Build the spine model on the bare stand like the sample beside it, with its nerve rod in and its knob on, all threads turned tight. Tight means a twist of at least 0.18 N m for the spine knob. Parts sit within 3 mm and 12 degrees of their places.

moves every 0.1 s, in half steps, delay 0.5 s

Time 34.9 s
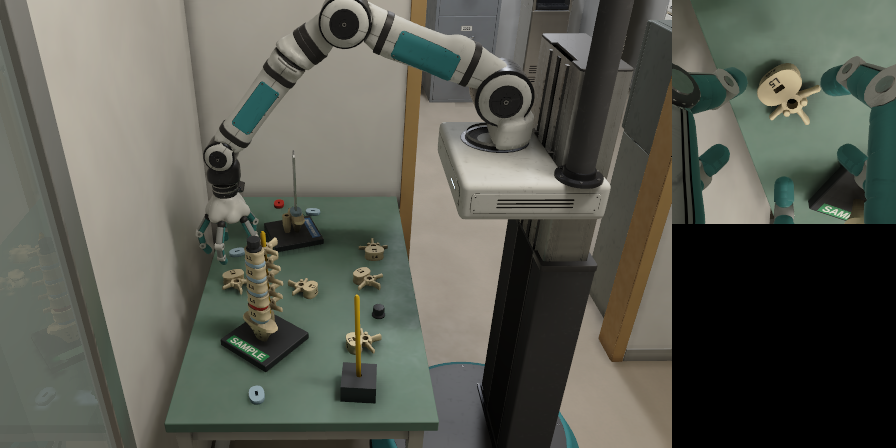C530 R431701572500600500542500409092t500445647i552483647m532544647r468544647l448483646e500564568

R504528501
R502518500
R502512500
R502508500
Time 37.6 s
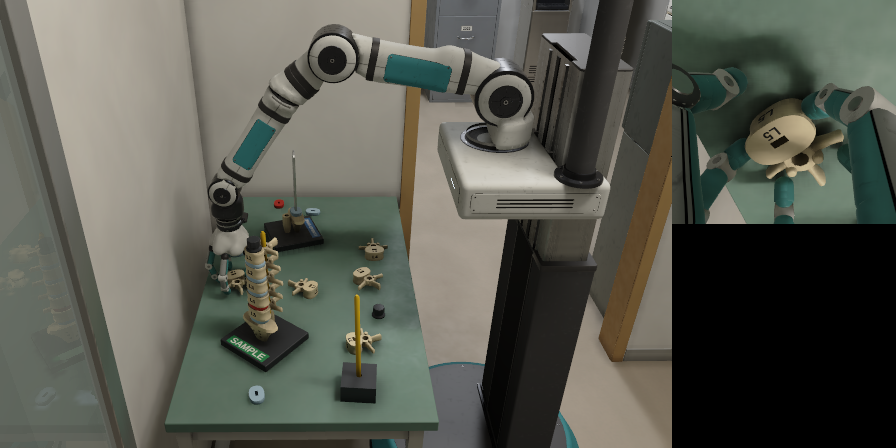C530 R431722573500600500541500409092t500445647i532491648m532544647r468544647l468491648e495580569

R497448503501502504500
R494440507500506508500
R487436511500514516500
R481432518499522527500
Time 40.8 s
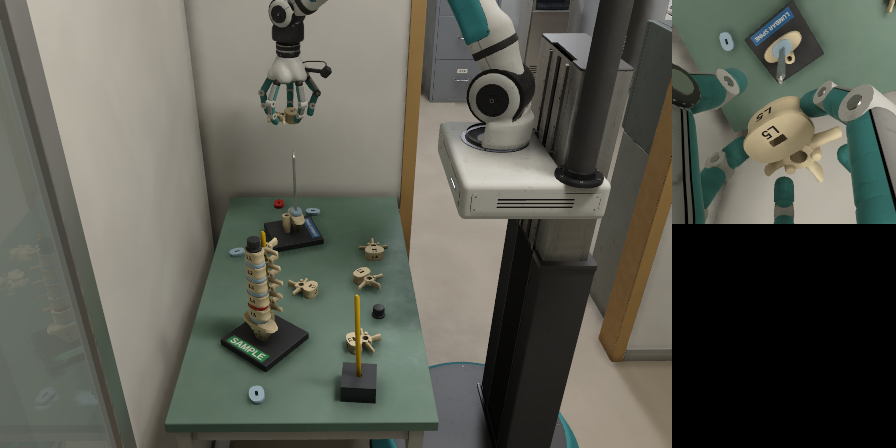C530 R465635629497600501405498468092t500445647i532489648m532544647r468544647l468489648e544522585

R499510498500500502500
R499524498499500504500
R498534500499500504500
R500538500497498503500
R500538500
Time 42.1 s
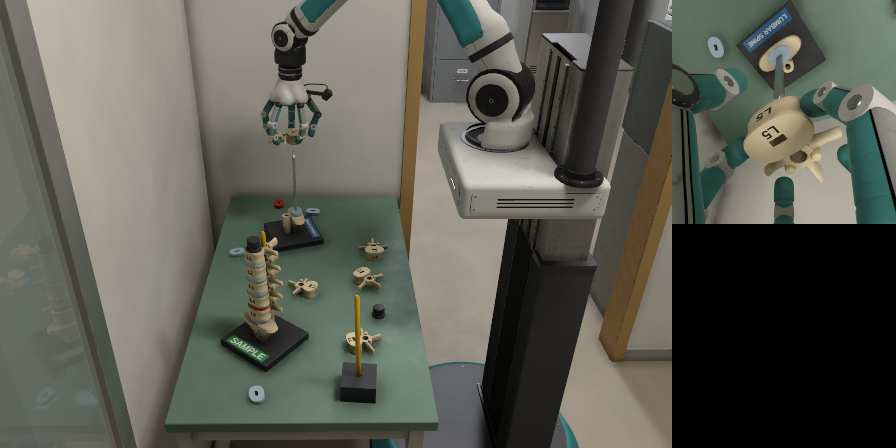C530 R466650629496600499405496468092t500445647i532489648m532544647r468544647l468489648e538526589

R502508499
R502506500
R502506500
hold
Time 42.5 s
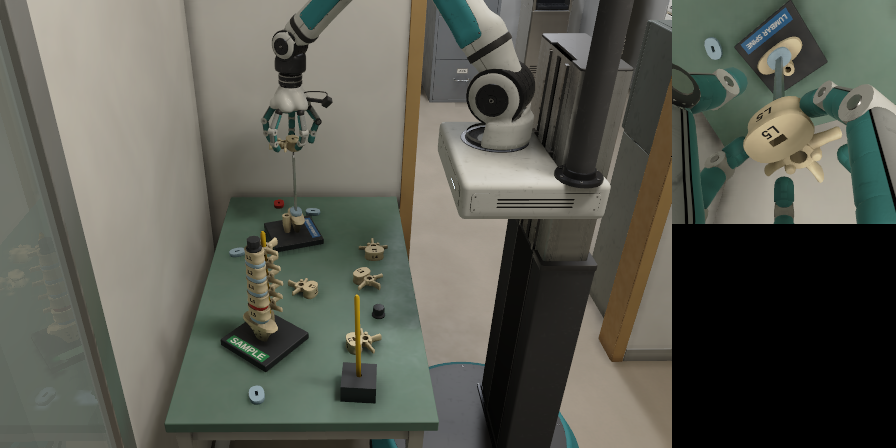C530 R466654629496600499405496468092t500445647i532489648m532544647r468544647l468489648e536527590

hold
hold
hold
R504504499
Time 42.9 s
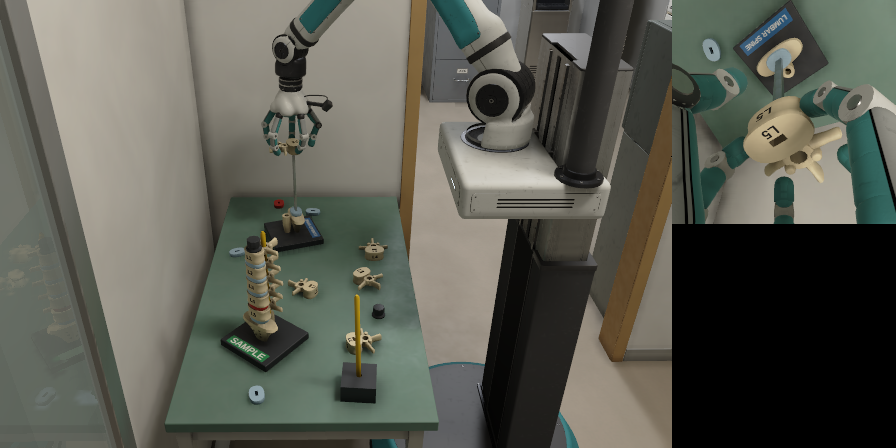C530 R466656629496600499405496468092t500445647i532489648m532544647r468544647l468489648e535528590

R504512499
R502516500
R502516500
R502516500
R504518499
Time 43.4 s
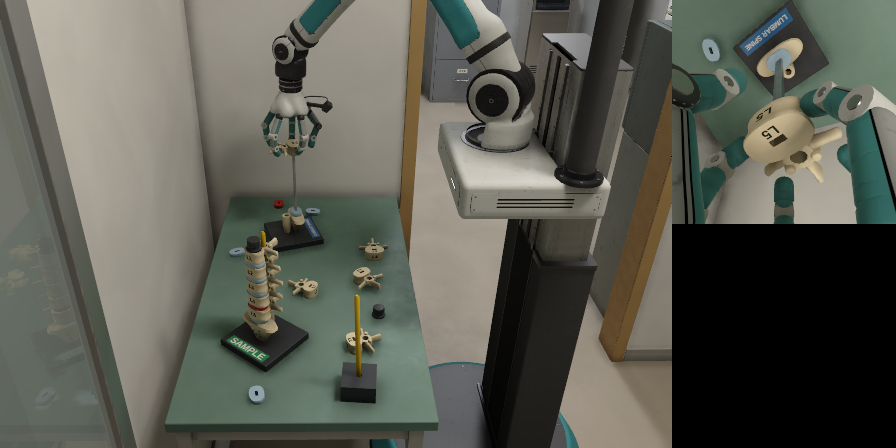C530 R466657629496600499405496468092t500445647i532489648m532544647r468544647l468489648e535528591

R504518499
R502518499
R504520501499500504500
R504518501498500508500
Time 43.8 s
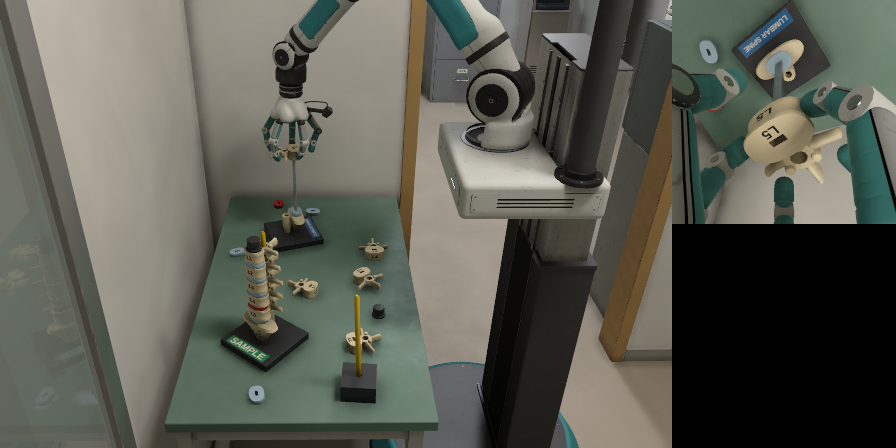C530 R466661629496600499405496468092t500445647i532489648m532544647r468544647l468489648e534530591

R506516500496500517500
R506516500492500525500
R508514502491500527500
R508514502492500525500
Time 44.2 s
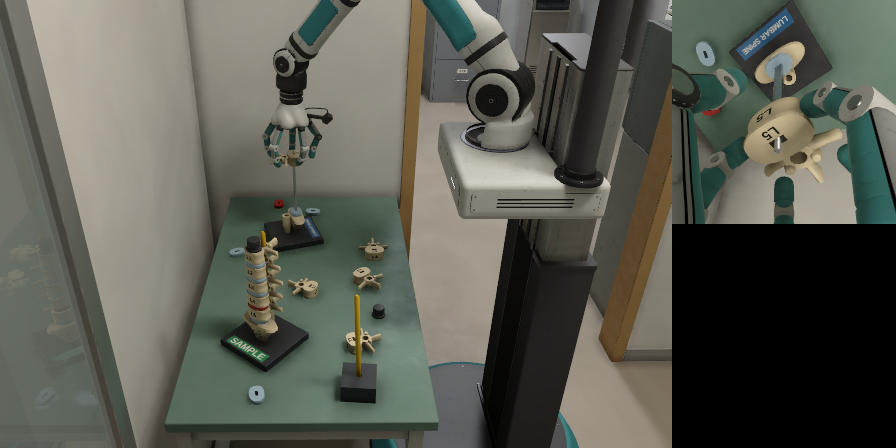C530 R466665629496600499405496468092t500445647i531490647m532544647r468544647l467489648e532531592

R508512502492500523500
R506512501493500521500
R506510501493500519500
R506510501493500519500
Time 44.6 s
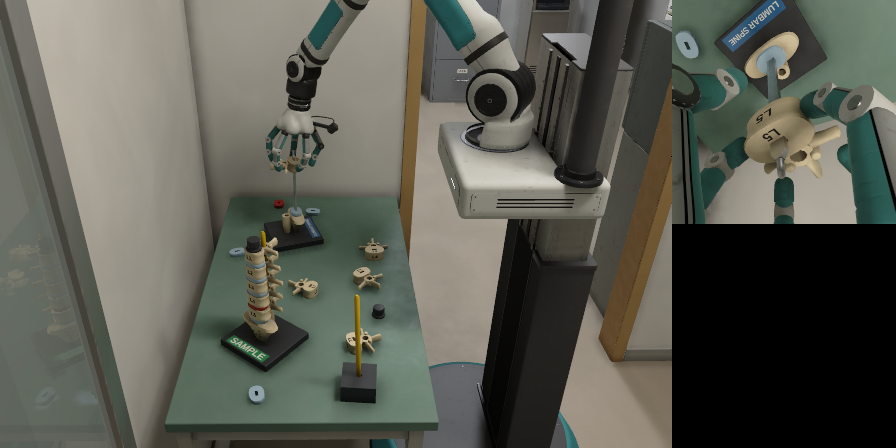C530 R466669629482598495407482469092t500445647i531490647m532544647r468544647l467490648e533532595

R506510501493500521500
R508512500493500521500
R508514500492500523500
R506516500492500525500
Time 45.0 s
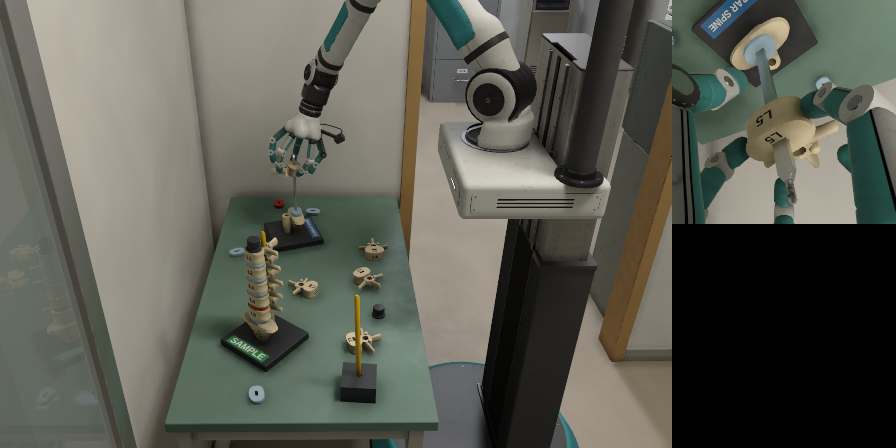C530 R466672629469594490410467470092t500445647i531490647m532544647r468544647l467490648e536532598

R506520501492500523500
R506528501493498519500
R504540501497498512500
R504552501499500506500
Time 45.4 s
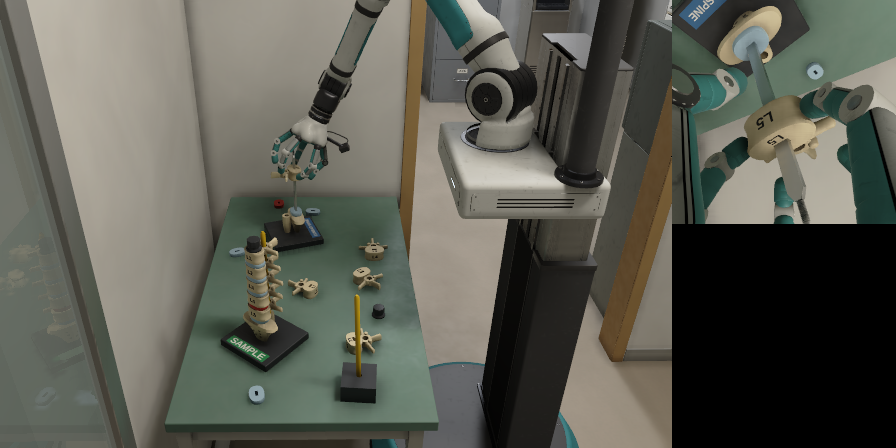C530 R467675629454587484417451473092t500445647i531490647m532544647r468544647l467489648e537533603

R502552499
R502548499
R502542499
R502536499
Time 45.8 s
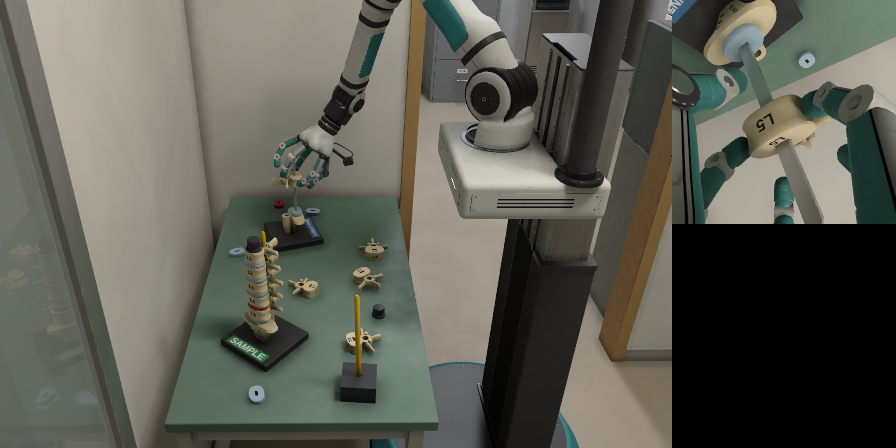C530 R467681630441579480426438475092t500445647i531490647m532544647r468544647l468489648e536539610

R502530499
R502524499
R502516499
R502510499
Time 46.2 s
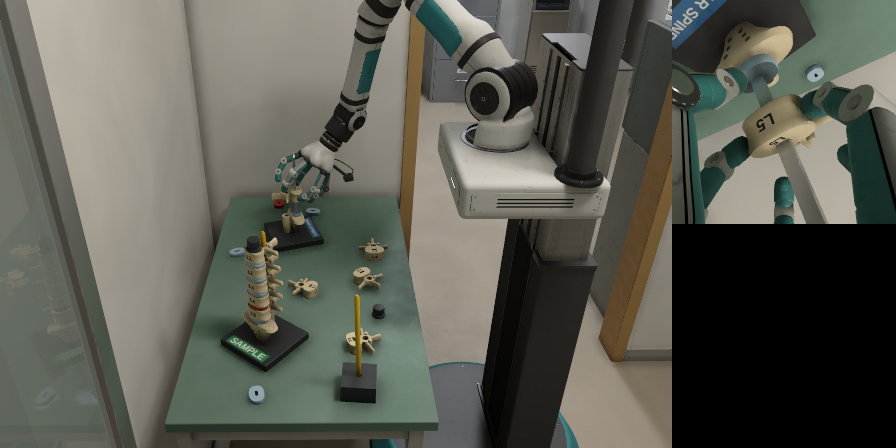C530 R467691630440578479426437475092t500445647i531490647m532544647r468544647l468489648e531547615

R502506499
hold
hold
hold
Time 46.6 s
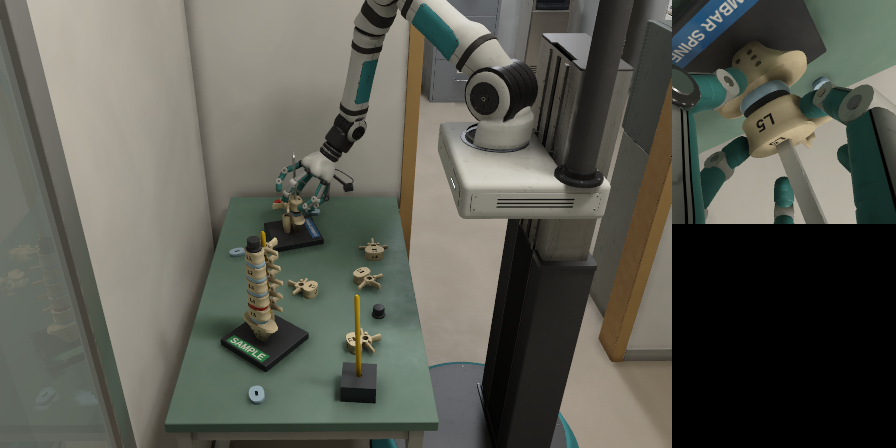C530 R467698630440578480426437475092t500445647i531490647m532544647r468544647l468489648e529553618

Ri511497500l489496500
Ri510497500
hold
Ri511497500l488497500
Ri510497499l492498499
Rl495499499
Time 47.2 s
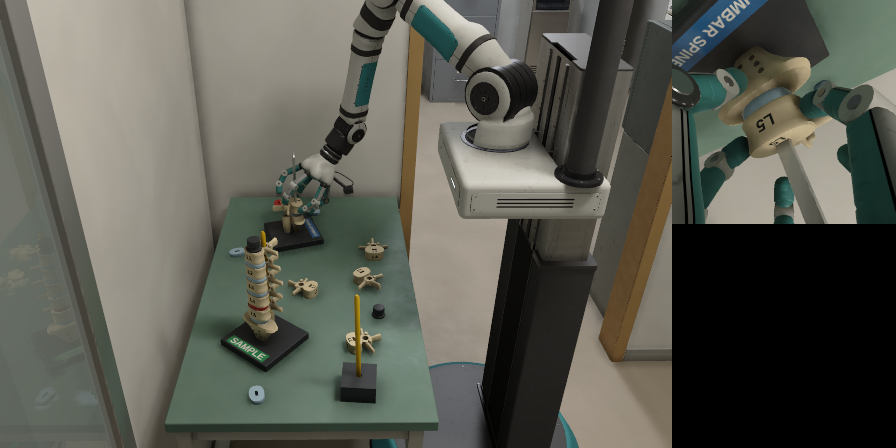C530 R467700630440578480426437475092t500445647i531490647m532544647r468544647l468489648e528555619

Ri504499499
Ri501500500
hold
hold
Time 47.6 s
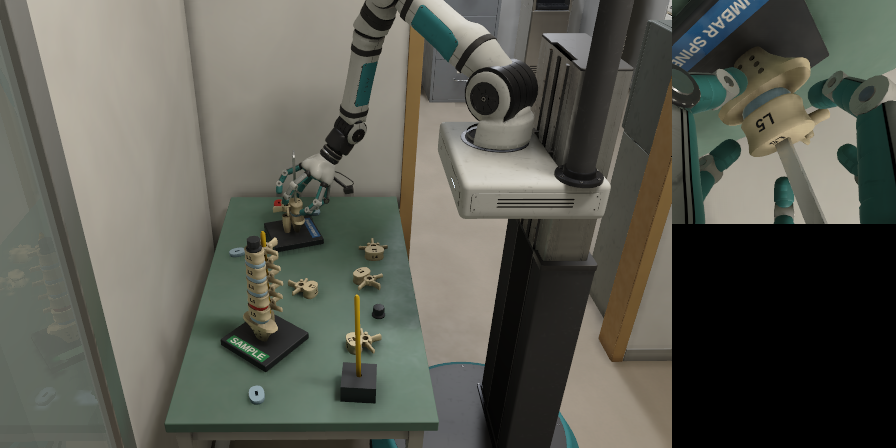C530 R468700630440578480426437475092t500445647i541486647m532544647r468544647l457485648e528555619

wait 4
R512484501t500504500i497501500m498497500r502497500l503501500
R521470505t500505500i495501500m497496500r503496500l505502500
R527454509502498500500t500505500m497496500r503496500
R523442508502494500500t500505500i496501500m497496500r503496500
R505426503506488501500t500505500i498501500m497496500r503496500l502501500
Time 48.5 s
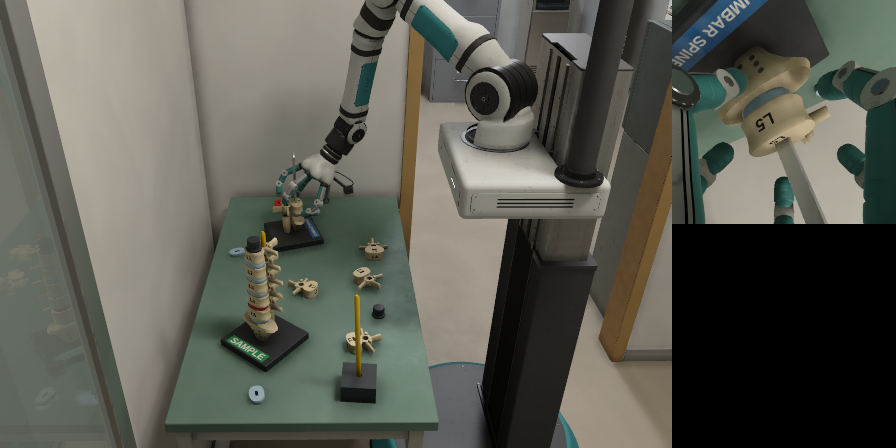C530 R467700630440578480426437475092t500445647i548484647m532544647r468544647l452484647e528555619

R487410501510480502500t500508499i489504498m493491498r507491498l511504498
R481394495514474502500t500501500i499500500m499499500r501499500l501500500
R479384495518470501500t500501500i501500500m500499500r500499500
R483376494525468500500m502502501r498502501
